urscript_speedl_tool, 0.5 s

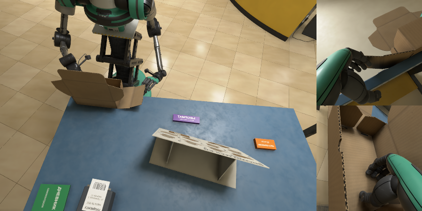R -359 832 584, -3 100 -7, 75 -3 -66, 40, tips 15 20 124, 21 74 125, 4 75 125, -12 75 121, -28 77 109. L -58 855 627, -46 29 -84, 14 96 26, 60, tips 15 -9 124, 21 -84 126, 4 -84 125, -13 -85 122, -28 -86 109. Base. Camera 1631, 4 85 52, 100 -4 0

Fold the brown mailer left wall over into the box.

speedl(in_tool([0.000, 0.000, 0.000, 0.00, 0.00, 0.00]), a=5) # right
rq_move(150) # right
set_thumb([0.000, 0.000, 0.000]) # right
set_index([0.000, 0.000, 0.000]) # right
set_middle([0.000, 0.000, 0.000]) # right
set_ring([0.000, 0.000, 0.000]) # right
set_little([0.000, 0.000, 0.000]) # right
speedl(in_tool([0.023, -0.103, -0.004, -0.23, 0.62, 0.25]), a=5) # left
rq_move(94) # left
set_thumb([0.000, 0.000, 0.000]) # left
set_index([0.000, 0.000, 0.000]) # left
set_middle([0.000, 0.000, 0.000]) # left
set_ring([0.000, 0.000, 0.000]) # left
set_little([0.000, 0.000, 0.000]) # left
set_base([0.000, 0.000, 0.000])
